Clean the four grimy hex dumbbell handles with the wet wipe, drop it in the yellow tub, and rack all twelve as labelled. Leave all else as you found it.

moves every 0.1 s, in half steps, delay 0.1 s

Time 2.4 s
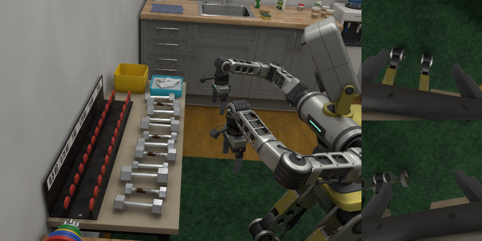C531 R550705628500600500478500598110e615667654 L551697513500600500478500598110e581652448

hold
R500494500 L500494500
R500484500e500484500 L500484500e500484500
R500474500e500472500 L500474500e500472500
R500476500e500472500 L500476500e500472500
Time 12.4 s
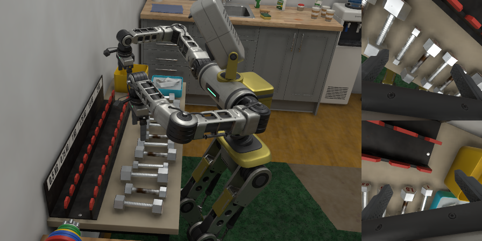C531 R435687668494597522454478586110e499638694 L465692549500600500464500593110e504647489

R519468577509518505500e546466507
R528472582509522505500e551472507
R535478583506522504500e555478507
R541482582502524504500e560484507
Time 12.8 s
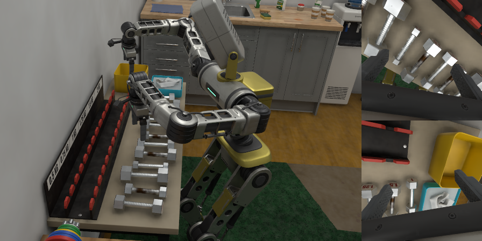C531 R439680684494595529467470590110e509631695 L465692549500600500464500593110e504647489

R550488583500526504500e562490509
R556496581497526503500e567498509
R559504577495526504500e564506508
R563512571493526503500e561512507
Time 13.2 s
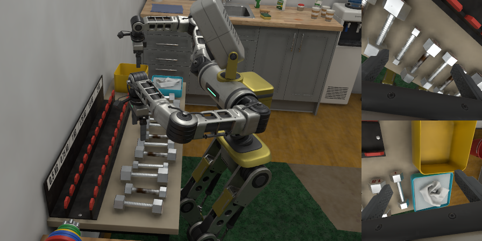C531 R449678701496595530485470594110e522628697 L465692549500600500464500593110e504647489

R566520563490524502500e557518506
R565528555490524502500e559524506
R563534547487522501500e554528504
R562540539486522502500e551530502
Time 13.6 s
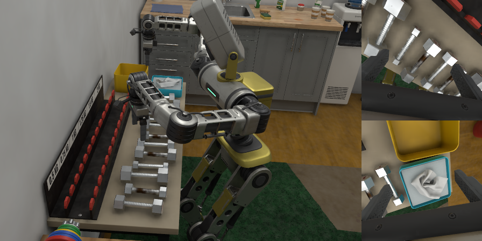C531 R463682715499597523503477597110e535632698 L465692549500600500464500593110e504647489

R558542530486520502500e546528500
R553544523486518502500e541532500
R546544517487514501500e532530499
R540542512487512501500e530530498
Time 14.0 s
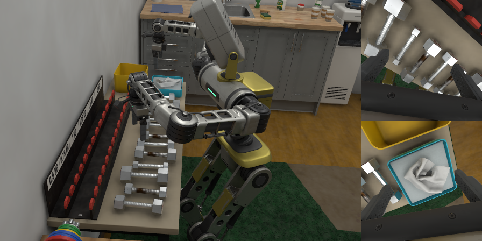C531 R475691722500599513518487598110e546639699 L465692549500600500464500593110e504647489

R535538505487510501500e525528498
R529534503489510500500e519524499
R522530501491508499500e514518498
R517524499494506500500e514518498
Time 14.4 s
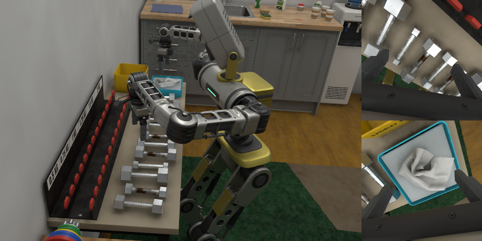C531 R483699723500600504526496597110e551645698 L465692549500600500464500593110e504647489

R513516499496504500500
R506508500
hold
R500500500
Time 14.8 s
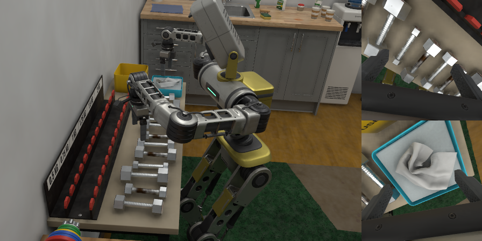C531 R486703723500600500529500596110e553647698 L465692549500600500464500593110e504647489

hold
hold
R506512504500500500460
R512526508
R514542512
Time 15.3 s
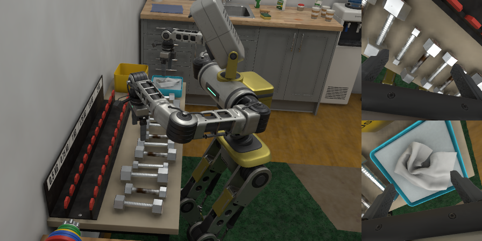C531 R487705724500600500529500596081e553647698 L465692549500600500464500593110e504647489

R510552509
R506556504
R503556501
R500548500
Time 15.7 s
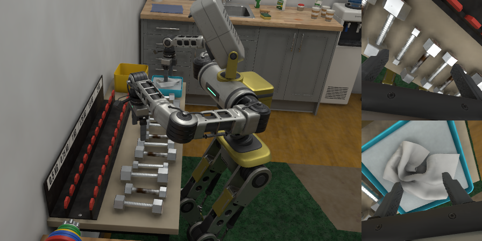C531 R489716725500600500529500596070e554650698 L465692549500600500464500593110e504647489

R498536501
R500520500
hold
R500510500500500500490
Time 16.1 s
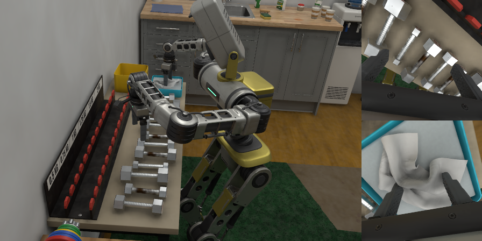C531 R488721725500600500529500596070e554652698 L465692549500600500464500593110e504647489

R500508500502500499490
R501508502501500497490
R502508504501500497490
R502508504502500499490
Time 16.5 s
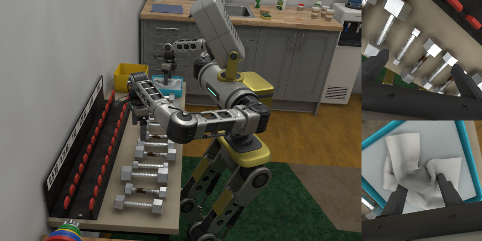C531 R488721725499600499529501596050e554652698 L465692549500600500464500593110e504647489

R503508503504500498490
R503508503503500497490
R503508503501500497490
R502508504501500497490
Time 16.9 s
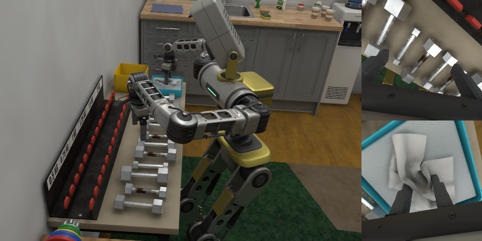C531 R488721725499600499528501596031e554652698 L465692549500600500464500593110e504647489

R502508504501502497490
R503508503501502497490e498506501
R503508503502500499490e500506500
R503508501502500499492e498502501
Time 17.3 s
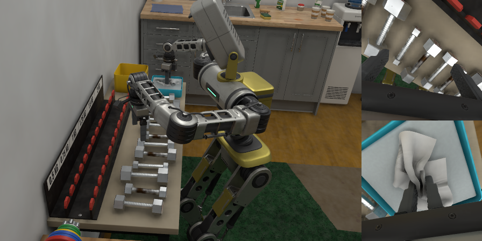C531 R488721725499600499529501596013e554652698 L465693549500600500464500593110e504647489

R503508501501500497494e496500502
Re496500502
hold
hold
hold
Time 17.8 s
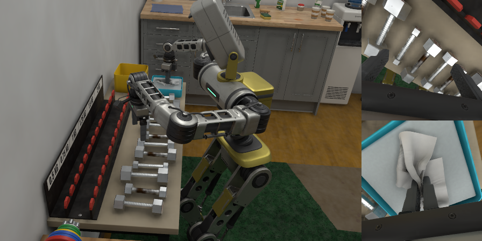C531 R488721725499600500529500596007e554652698 L465692549500600500464500593110e504647489

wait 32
R503502501
R503486501
R501462502
R500434500
R500426485
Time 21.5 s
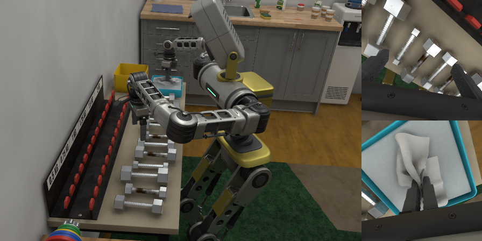C531 R488716725500600500529500596007e554651698 L465692549500600500464500593110e504647489

R499432466
R498452453e515492494
R497478456
R498496470
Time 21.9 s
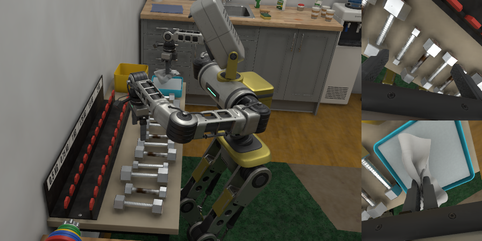C531 R488703718500600500529500596007e557647696 L465692549500600500464500593110e504647489

R499500487
R498500496
hold
hold
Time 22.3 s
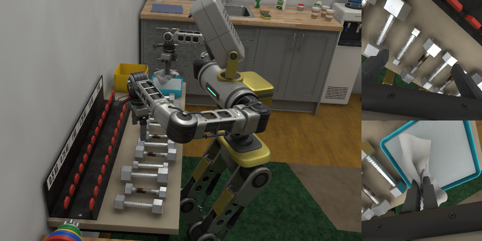C531 R488703715500600500529500596007e557647696 L465692549500600500464500593110e504647489

hold
hold
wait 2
R497500482 L509502485
R490500461 L521504467500498500500
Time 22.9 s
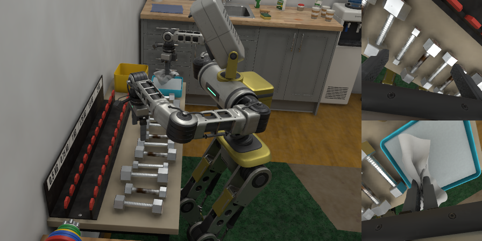C531 R488703715500600500529500596007e557647696 L465692549500600500464500593110e504647489

R483498433499500498500 L535506444499496503500
R479498413498502496500 L546508429499494503500
R475498400498502496500 L556510416499494503500
R473498394498500496500e466498512 L559512408497494503500
